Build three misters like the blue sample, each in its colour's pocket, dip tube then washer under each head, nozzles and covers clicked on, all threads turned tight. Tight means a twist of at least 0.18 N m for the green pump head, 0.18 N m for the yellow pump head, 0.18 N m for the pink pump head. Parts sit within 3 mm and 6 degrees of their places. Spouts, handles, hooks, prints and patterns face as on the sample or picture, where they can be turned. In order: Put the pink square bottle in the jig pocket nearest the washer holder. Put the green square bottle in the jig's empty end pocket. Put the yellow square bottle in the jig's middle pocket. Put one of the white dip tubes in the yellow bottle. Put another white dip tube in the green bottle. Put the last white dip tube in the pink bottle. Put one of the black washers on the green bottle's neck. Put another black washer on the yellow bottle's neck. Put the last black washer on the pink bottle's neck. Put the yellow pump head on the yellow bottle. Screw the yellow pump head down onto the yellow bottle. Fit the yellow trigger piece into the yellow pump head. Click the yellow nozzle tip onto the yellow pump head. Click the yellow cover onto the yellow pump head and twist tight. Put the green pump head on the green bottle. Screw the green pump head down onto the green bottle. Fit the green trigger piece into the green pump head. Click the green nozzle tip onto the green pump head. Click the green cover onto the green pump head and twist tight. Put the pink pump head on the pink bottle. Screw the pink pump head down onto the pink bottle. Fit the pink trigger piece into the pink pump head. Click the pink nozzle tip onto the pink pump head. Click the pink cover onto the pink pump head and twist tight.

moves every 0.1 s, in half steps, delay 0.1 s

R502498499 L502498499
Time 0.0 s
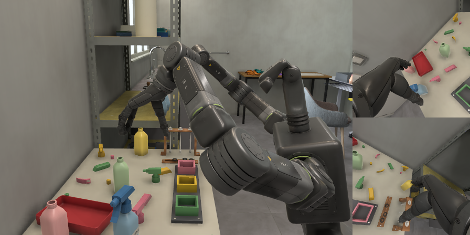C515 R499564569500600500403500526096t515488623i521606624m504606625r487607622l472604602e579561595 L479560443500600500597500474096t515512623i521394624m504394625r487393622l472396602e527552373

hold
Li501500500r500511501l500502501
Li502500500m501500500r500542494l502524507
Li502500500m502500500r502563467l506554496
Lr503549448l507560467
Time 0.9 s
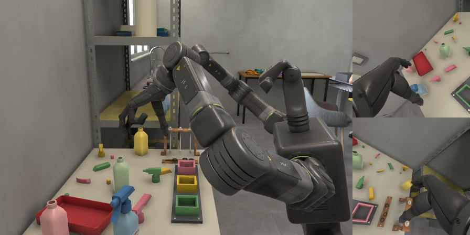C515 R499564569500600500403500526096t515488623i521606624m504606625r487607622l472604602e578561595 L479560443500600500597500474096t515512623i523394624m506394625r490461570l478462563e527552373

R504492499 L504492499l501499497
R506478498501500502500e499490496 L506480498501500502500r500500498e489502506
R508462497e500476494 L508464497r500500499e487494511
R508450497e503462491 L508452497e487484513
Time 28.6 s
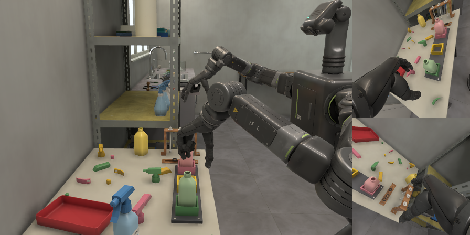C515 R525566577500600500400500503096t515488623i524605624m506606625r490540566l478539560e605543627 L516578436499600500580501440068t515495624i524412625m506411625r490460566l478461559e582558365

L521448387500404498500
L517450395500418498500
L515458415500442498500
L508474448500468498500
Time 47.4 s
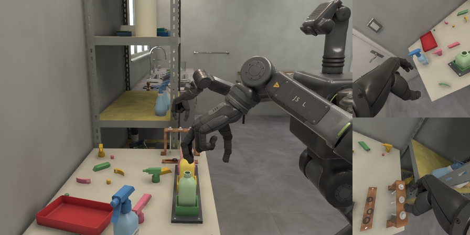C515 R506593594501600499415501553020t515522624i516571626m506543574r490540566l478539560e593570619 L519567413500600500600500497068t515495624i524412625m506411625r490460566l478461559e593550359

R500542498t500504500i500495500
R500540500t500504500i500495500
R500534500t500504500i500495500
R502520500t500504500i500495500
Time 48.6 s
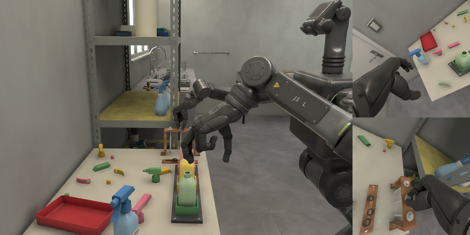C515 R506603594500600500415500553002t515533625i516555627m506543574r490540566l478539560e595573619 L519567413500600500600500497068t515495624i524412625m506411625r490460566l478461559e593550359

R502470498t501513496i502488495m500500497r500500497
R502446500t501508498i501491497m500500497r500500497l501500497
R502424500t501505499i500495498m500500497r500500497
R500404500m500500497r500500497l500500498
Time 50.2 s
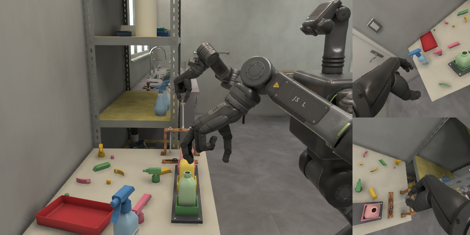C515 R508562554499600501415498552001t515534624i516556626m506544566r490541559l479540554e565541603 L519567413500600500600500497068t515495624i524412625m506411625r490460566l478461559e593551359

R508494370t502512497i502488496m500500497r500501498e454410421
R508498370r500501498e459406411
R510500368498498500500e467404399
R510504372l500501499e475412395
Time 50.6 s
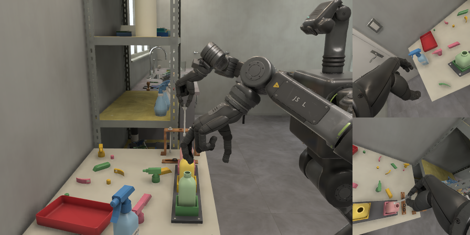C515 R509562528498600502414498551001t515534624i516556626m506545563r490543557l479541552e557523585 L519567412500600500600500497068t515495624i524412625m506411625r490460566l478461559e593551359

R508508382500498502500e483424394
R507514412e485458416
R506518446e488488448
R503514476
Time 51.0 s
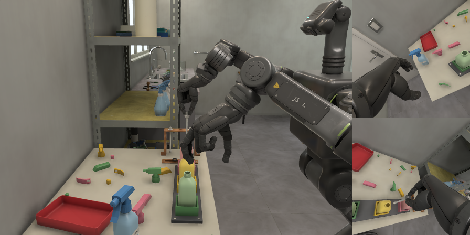C515 R510564506498600503414497551001t515535624i516556626m506545563r490543556l478542551e553513569 L519567412500600500600500497068t515495624i524412625m506411625r490460566l478461559e593551359

R502508490t501508498i501491497
Rt501505498i501494498m500500501r500500501l500499501
R502500498m500500502l501499502
Rr500499502
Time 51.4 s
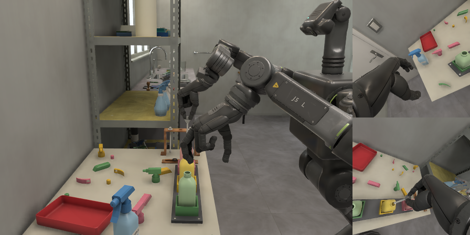C515 R510566504498600502414497551002t515534624i516556626m506545564r490543557l478542551e553514567 L519567413500600500600500497068t515495624i524412625m506411625r490460566l478461559e593551359

Rm500500502
hold
hold
hold
R502518506t502506499m500499501r500500501l500499501
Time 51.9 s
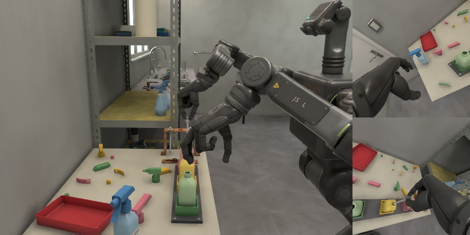C515 R510566503498600502414497551002t515534624i516556626m507545566r490542558l479541553e553514567 L519567412500600500600500497068t515495624i524412625m506411625r490460566l478461559e593551359

R502542508
R500572508
R500590504
R502600502e482548493
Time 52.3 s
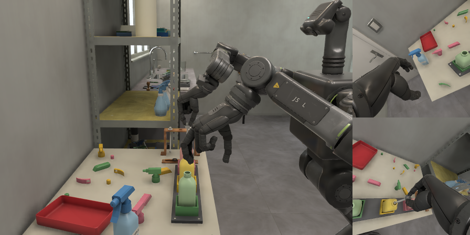C515 R510576504498600502414497551001t515534625i516556626m507544567r490542559l478540554e550520568 L519567412500600500600500497068t515495624i524412625m506411625r490460566l478461559e593551359

R504598500e484546492
R502578502e488538494
R502558502e490534494
R502542502e494522494
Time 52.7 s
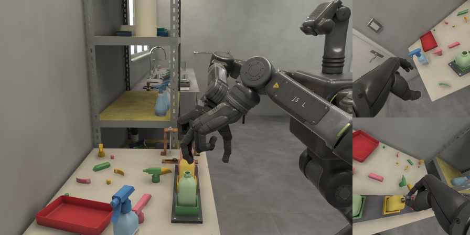C515 R510594504498600502414497550001t516534625i516556626m507544567r490542559l478540554e547528566 L519567412500600500600500497068t515495624i524412625m506411625r490460566l478461559e593550359

R502530502
R502516502
R502502502
hold
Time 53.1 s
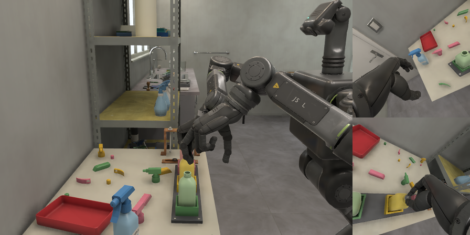C515 R510599504498600502414497551001t516534625i516556626m507544567r490542559l478540554e547531566 L519567412500600500600500497068t515495624i524412625m506411625r490460566l478461559e593551359

hold
Rt500503499i500497499
R502496502t499500500i500499500
Rt500499500i500501500
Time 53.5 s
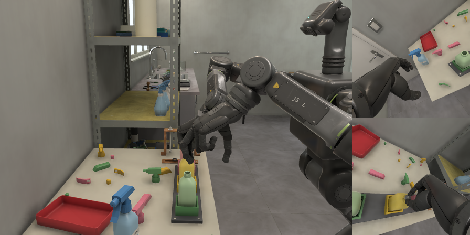C515 R510599504498600502414497550002t515533625i516557626m507544567r490542559l478540554e547531566 L519567412500600500600500497068t515495624i524412625m506411625r490460566l478461559e593551359

R502492502t500498500i500501500
R502484502t501498500i500502500
R502472504t501497500i500503500
R499460520498498500500t500493500i499510500m500500502r500500502l500500502
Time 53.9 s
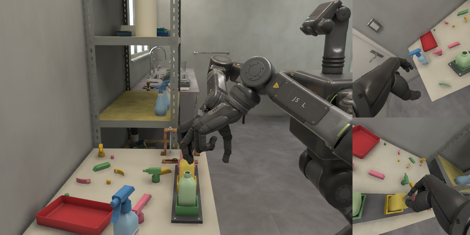C515 R510597504498600502414497550005t515531625i516558626m507544567r490542559l478540554e547529566 L519567412500600500600500497068t515495624i524412625m506411625r490460566l478461559e593551359

R495454542498496500500t500488500i499514500m500499504r500500503
R486458580500490500500i499513500r500501503
R481468613500486500500t500495499i500507499m500499503r500500502l500500502e547484605
R476478635500482498500m500500502r500500502e564492624
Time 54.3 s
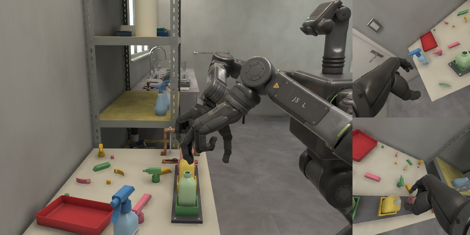C515 R508590515498600502412497546023t516520625i515573626m507543571r490542562l478540556e553526581 L519567412500600500600500497068t515495624i524412625m506411625r490460566l478461559e593551359

R476484641498478498500m500501503l500500502e576502624
R478490639498476498500r500500502e584514617
R476490639498474500500r500499501e589520607
R476494637500474500500r500499501l501500501e587528591
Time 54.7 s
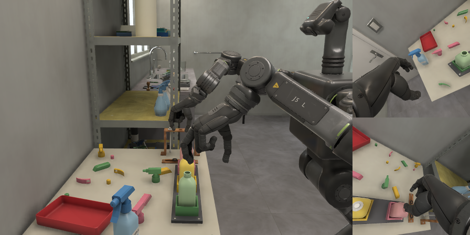C515 R503587542499600500405499533024t516520624i515574625m507543574r490542565l478540558e570528605 L519567413500600500600500497068t515495624i524412625m506411625r490460566l478461559e593551359

R476498639500474500500e586526577
R478502639500476500500r500499501l500499501
R476502639500476500500l500499501
R476510635500478498500
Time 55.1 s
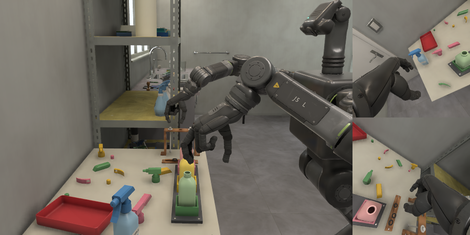C515 R498587569499600499401499516024t516520624i515574625m507544574r490540566l478539559e586533618 L519567413500600500600500497068t515495624i524412625m506411625r490460566l478461559e593551359

R478516625500482500500
R483522599502488500500
R490524568502492500500e514510508
R495516532e504502502
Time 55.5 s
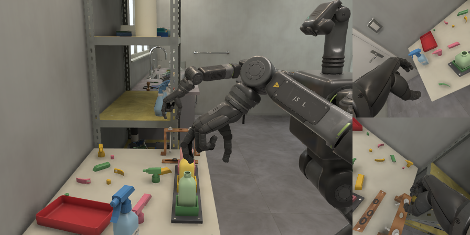C515 R494590591500600499400500506024t515520624i515574625m507544574r490540566l479539560e591537621 L519567413500600500600500497068t515495624i524412625m506411625r490460566l478461559e593551359

R498506512
hold
hold
hold
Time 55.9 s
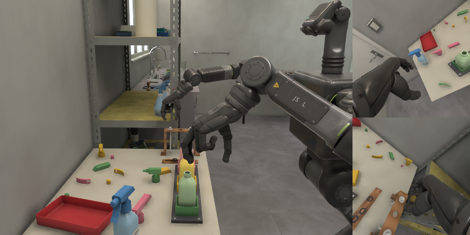C515 R494592595500600499400500504024t515520624i515574625m507544574r490540566l479539560e592537622 L519567413500600500600500497068t515495624i524412625m506411625r490460566l478461559e593551359

hold
R502498498
R502498496
hold
R500498498
hold
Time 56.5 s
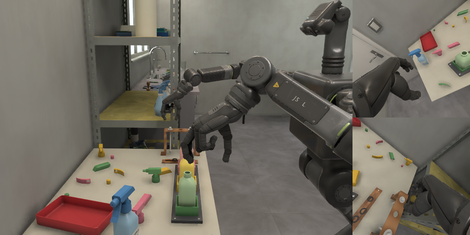C515 R494592594500600499400500504024t515520624i515574625m507544574r490540566l479539560e591537622 L519567413500600500600500497068t515495624i524412625m506411625r490460566l478461559e593551359

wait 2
R502514500500498500500t500504500i500496500
R502528498
R502540500i500496500
R500542500t499503500i499496500
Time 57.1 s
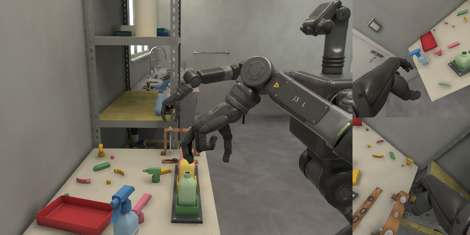C515 R494596594501600499400501503019t516523624i515571625m507544574r490540566l479539560e591539621 L519567413500600500600500497068t515495624i524412625m506411625r490460566l478461559e593551359

R500538500i499496500
R500528500t500503500i500496500
R502514500i500495500
R502504500t500503500i500495500
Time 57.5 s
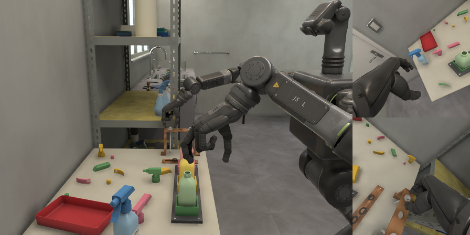C515 R493603594501600499400501503014t515526624i515566625m507544574r490540566l479539560e590541621 L519567413500600500600500497068t515495624i524412625m506411625r490460566l478461559e593551359

Rt500503501i501495500
Ri501495500
Rt500504500i501495500
Rt500505500i500495500
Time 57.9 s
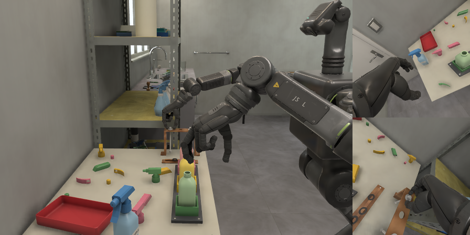C515 R493604594500600499400500503009t515528625i516561625m507544574r490540566l479539560e590541621 L519567413500600500600500497068t515495624i524412625m506411625r490460566l478461559e593551359

Rt500505500i500495500
Rt500505500i500497500
Rt500505500i500500499
Rt500503499i501495498
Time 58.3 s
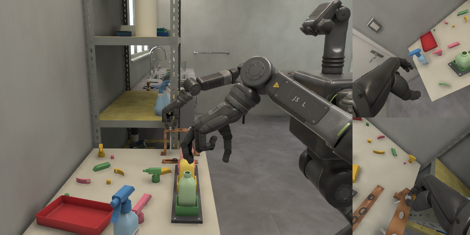C515 R493603594500600499400500503002t515534625i516557626m507544574r490540566l479539560e590541621 L519567413500600500600500497068t515495624i524412625m506411625r490460566l478461559e593551359

Rt501507498i502490497m500500498r500500498l500500498
Rt501510496i503485495m500500497r500500497l501500497
Rt501511496m500500497r500500497
Rm500500497r500500497l501501497
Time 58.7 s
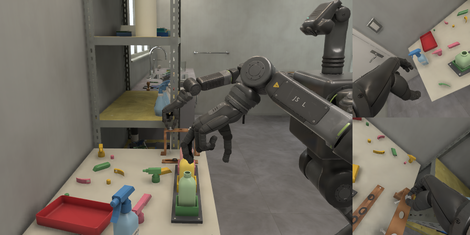C515 R493604594500600499400500503000t515535624i517556626m507544572r490540564l479539557e590541621 L519567413500600500600500497068t515495624i524412625m506411625r490460566l478461559e593551359

Ri501488496m500500497r500500497
Rm500500497r500500497l500500498
R502496500m500500497r500500497l500500498
R502484500
